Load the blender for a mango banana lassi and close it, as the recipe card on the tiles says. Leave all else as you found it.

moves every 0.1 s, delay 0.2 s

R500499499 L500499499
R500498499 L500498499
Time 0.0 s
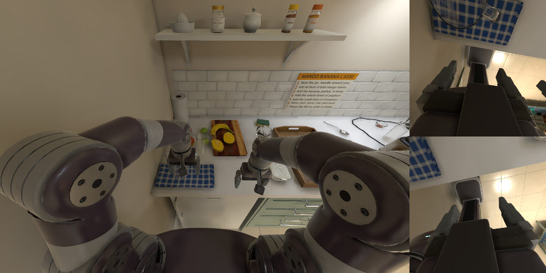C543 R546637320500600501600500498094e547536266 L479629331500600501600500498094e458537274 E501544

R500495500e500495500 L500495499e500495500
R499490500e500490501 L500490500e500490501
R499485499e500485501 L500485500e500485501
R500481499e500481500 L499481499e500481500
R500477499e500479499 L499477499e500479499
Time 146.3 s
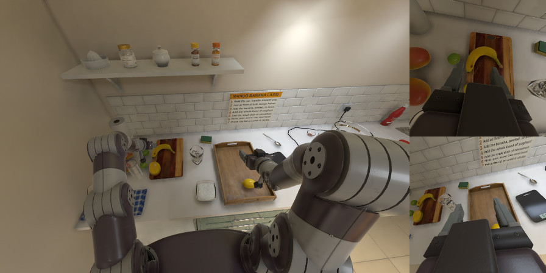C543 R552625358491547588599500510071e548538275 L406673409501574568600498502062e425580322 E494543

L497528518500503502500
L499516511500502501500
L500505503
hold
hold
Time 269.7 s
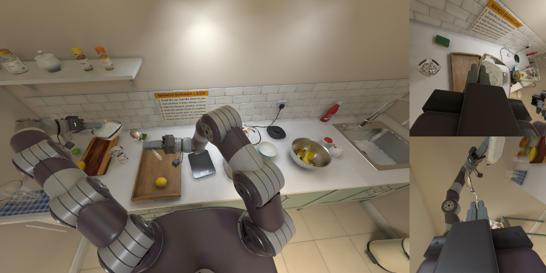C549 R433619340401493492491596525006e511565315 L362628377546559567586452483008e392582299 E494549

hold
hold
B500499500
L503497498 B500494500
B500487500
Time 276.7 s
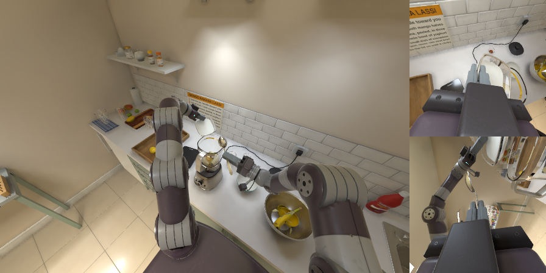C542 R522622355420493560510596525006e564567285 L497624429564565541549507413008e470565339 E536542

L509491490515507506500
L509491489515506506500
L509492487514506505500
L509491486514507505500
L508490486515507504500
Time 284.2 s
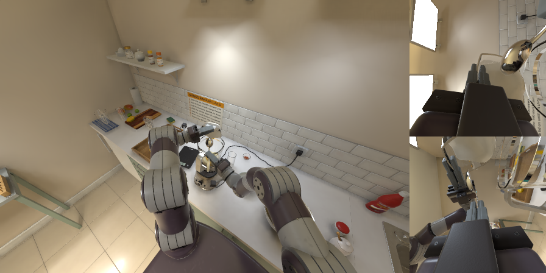C542 R503635369437488576509597523006e545582293 L510616395594485530505595531008e467576329 E536542

hold
hold
R502494508505500500500
R504489518509500499500
R505487521510499499500
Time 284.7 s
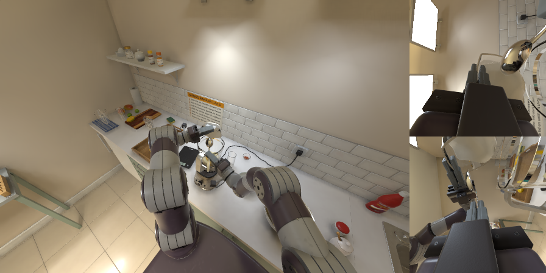C542 R503635369437488576509597523006e545582293 L510616395594485530505595531008e467576329 E536542

R506487519509499499500
R507487518507500499500
R506486517
R504487515499501501500
R504489513494501501500
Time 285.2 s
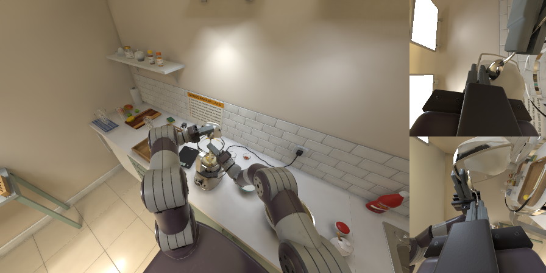C542 R505630380435478573510592537006e548588297 L510616395594485530505595531008e467576329 E536542

R503496511490501502500
R503505509486502502500
R502510506483502502500
R502507505482502502500
R501504502483501502500
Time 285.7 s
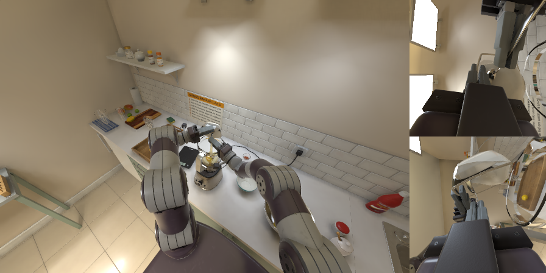C542 R507629389437490577508598520006e549584297 L510616395594485530505595531008e467576329 E536542

R500500499483501502500
R499498498483501502500
R499496497483501501500
R499495495483501501500
R498495493483501502500
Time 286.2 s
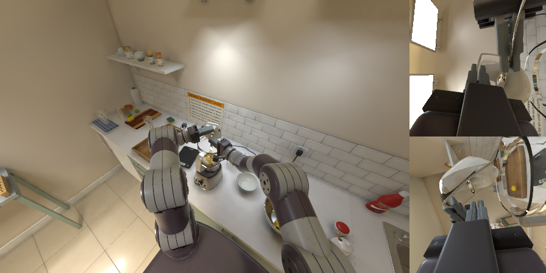C542 R507630391439511578504599490006e548578294 L510616395594485530505595531008e467576329 E536542

R498499490485501502500
R497503487488501501500
R496508484492500501500
R495512481
R496515481501499500500
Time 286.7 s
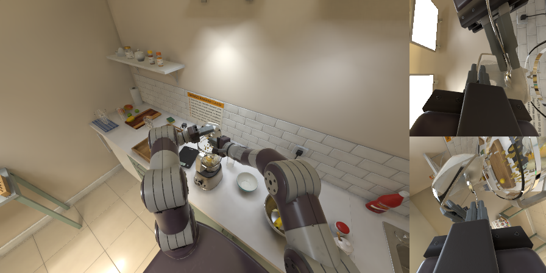C542 R506630387440531573501592461006e548570290 L510616395594485530505595531008e467576329 E536542

R497513483504499499500
R498508489
hold
R500499498
hold
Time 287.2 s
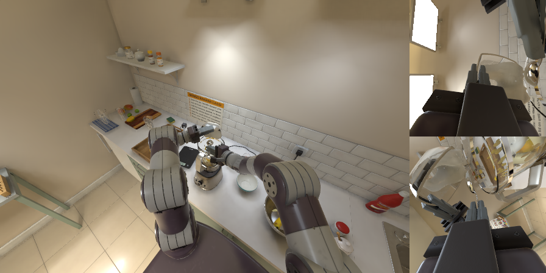C542 R504637380439531573501592461006e547570289 L510616395594485530505595531008e467576329 E536542

hold
hold
R501498497
hold
R501499497
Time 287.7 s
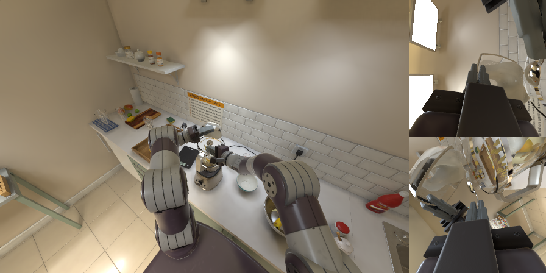C542 R504637380439532573502592461006e547570289 L510616395594485530505595531008e467576329 E536542

hold
hold
hold
hold
hold
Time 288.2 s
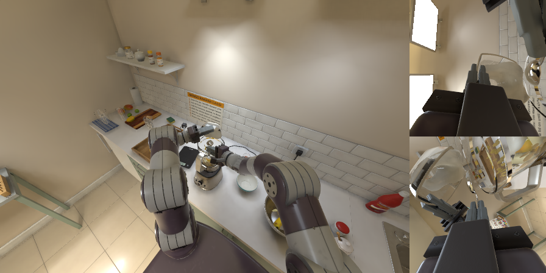C542 R504637379439531573502592461006e547570289 L510616395594485530505595531008e467576329 E536542

hold
hold
hold
hold
hold
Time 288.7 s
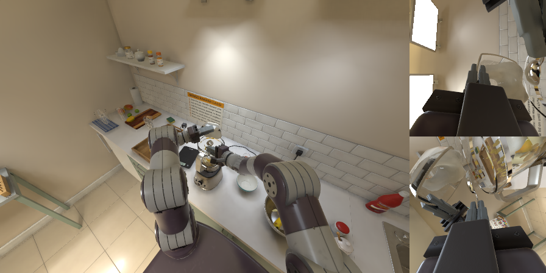C542 R504637379439531573502592461006e547570289 L510616395594485530505595531008e467576329 E536542

hold
hold
hold
R500497496508502500500 L500495498
R501496494515503500500 L500491498
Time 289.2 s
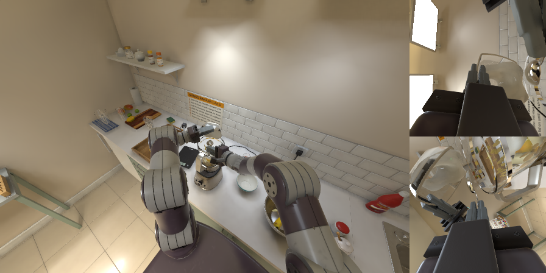C542 R504637379439531573502592461006e547570289 L510616395594485530505595531008e467576329 E536542

R502496494517503500500 L501490497
R501496494517503500500 L501490497
R501496494517504499500 L501491498
R502496494518504499500 L500492498
R502496493518504500500
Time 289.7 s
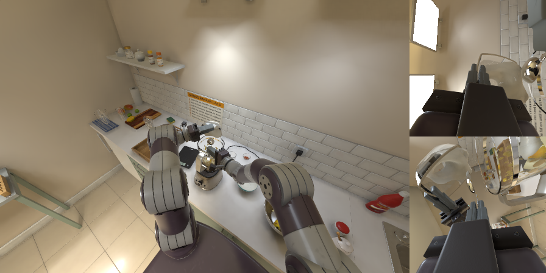C542 R504636378442513581501599484006e545573290 L510613395594485530505595531008e468574328 E536542

R501496493517503500500
R501497493517503500500
R501496492518503500500
R501496492518503500500
R503496495517503500500
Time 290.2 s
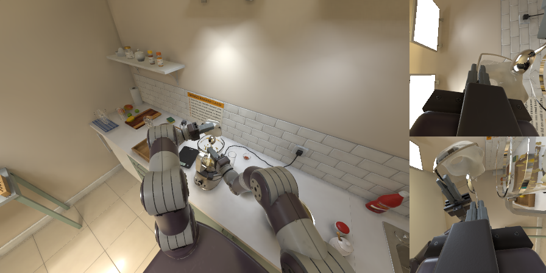C542 R505634375449484584502598519006e542585294 L510612395594485530505595531008e468574327 E536542

R508491513518502498500
R512485530518501497500
R512482530514501497500
R510481522508501498500
R507489513498500500500
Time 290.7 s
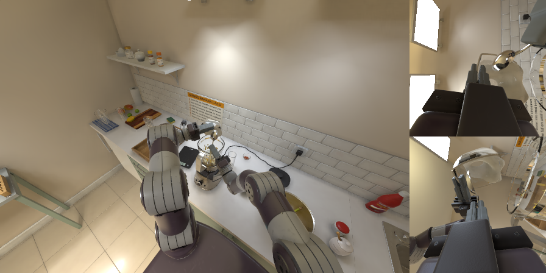C542 R508630381451460578506587548006e544596299 L510612395594485531505595531008e468573328 E536542

R504498506489500503500
R502501502486500503500
R501500500487500503500
R501500500487499503500
R501501501487499503500
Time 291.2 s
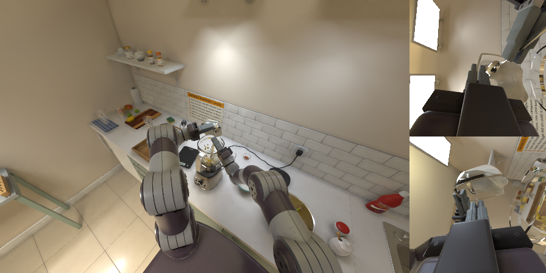C542 R511627389452465580505590543006e546594299 L510612395594485530505595531008e468573327 E536542

R501501502486500503500
R500501502484500503500
R501501500483500504500
R501502496482499504500
R500502493482499504500
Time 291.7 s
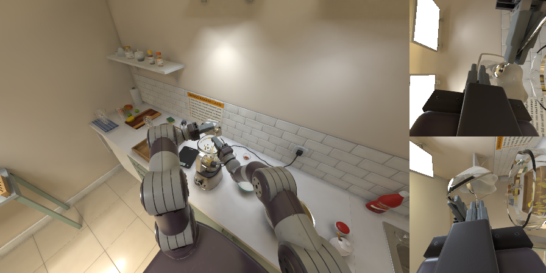C542 R511628390452487587498599514006e546583295 L510612395594485530505595531008e468574327 E536542

R500502492483499504500
R500505487484499503500
R501508481487500502500
R502511478
R501512478502500500500
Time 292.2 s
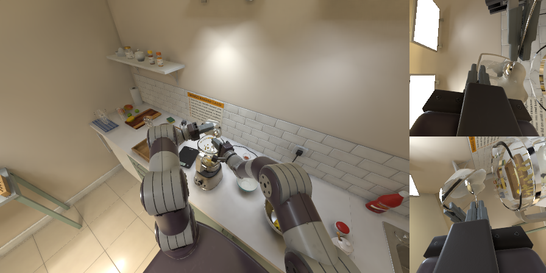C542 R512630387451509587491598484006e547574291 L510612395594485530505595531008e468574327 E536542

R496507484509498498500
R491501491513496496500
R488497494515494495500
R488497494516494496500
R489497493516495496500
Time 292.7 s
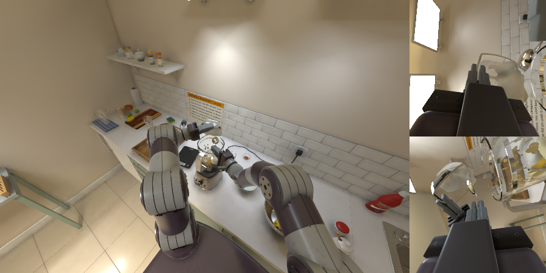C542 R509635379449504586495600492006e545577291 L510612395594485530505595531008e468574328 E536542

R489496492515495496500
R489496492515495496500
R489497493516495496500
R489497493516495495500
R490496495515495496500
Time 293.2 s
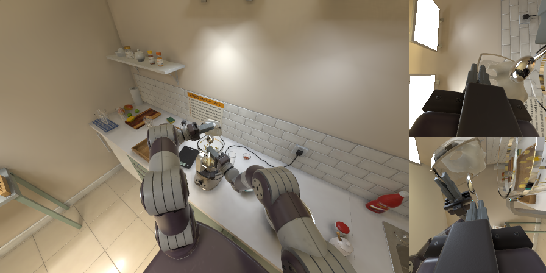C542 R504634376441487580502598518006e544584294 L510612395594485530505595531008e468574327 E536542

R497494505512495497500
R504492515510495498500
R508491519509495498500
R509490520508495497500
R510484520507490495500
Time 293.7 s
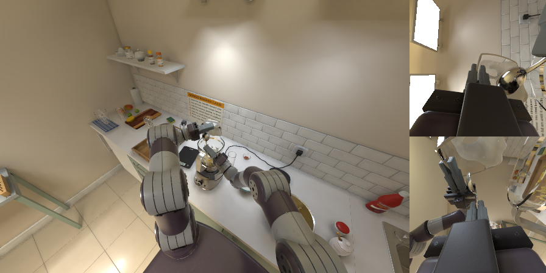C542 R500632379432472568505590543006e546593298 L510612395594485530505595531008e468574327 E536542

R511479518504487494500
R508488513496492495500
R502498508490500497500
R496502503488506500500
R494500501488508502500
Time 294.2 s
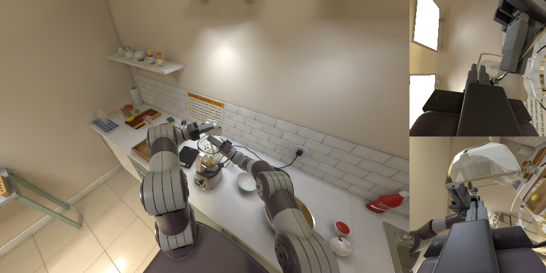C542 R505625389420474554505587550006e553600302 L510612395594485531505595531008e468573327 E536542

R494500500489509503500
R495501500490509503500
R497501501490508503500
R498501501491506502500
R499501501491505502500
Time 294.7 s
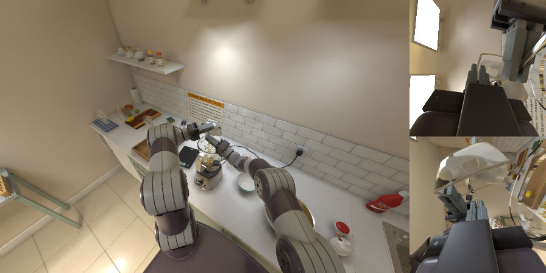C542 R502627392430485570507596527006e548590299 L510612395594485530505595531008e468574327 E536542

R498500500491505502500
R498501499488503501500
R500502498484501500500
R499501494482498499500
R499502490483494496500
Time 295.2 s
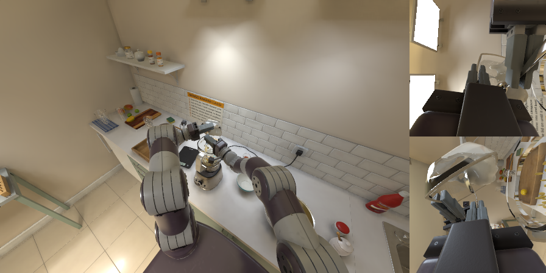C542 R501628393436499577505600506006e546583296 L510612395594485530505595531008e468574327 E536542

R501508486489490493500
R502514482495487492500
R498516480500490495500
R496516480502496499500
R496510486
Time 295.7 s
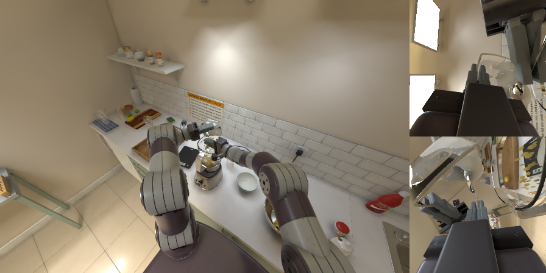C542 R501632388428520567515598487006e549579295 L510612395594485530505595531008e468574327 E536542

R498502493502499500500
R500499497
R501499498500500500500
hold
hold
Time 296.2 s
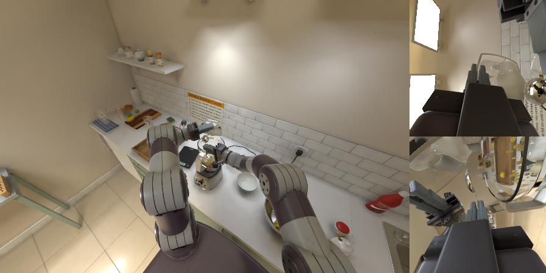C542 R500637383426519564516598490006e549580295 L510612395594485530505595531008e468574327 E536542

hold
hold
hold
hold
hold
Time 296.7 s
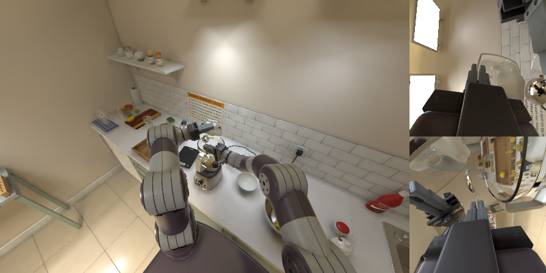C542 R500637383426519564516598489006e548580295 L510612395594485530505595531008e468574327 E536542

hold
hold
hold
hold
hold
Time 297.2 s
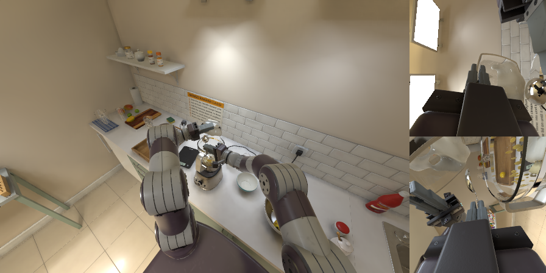C542 R500637383426519564516598489006e548580295 L510612395594485530505595531008e468574327 E536542

hold
hold
R499496495507503502500
R498494492514506504500
R499493490516507505500
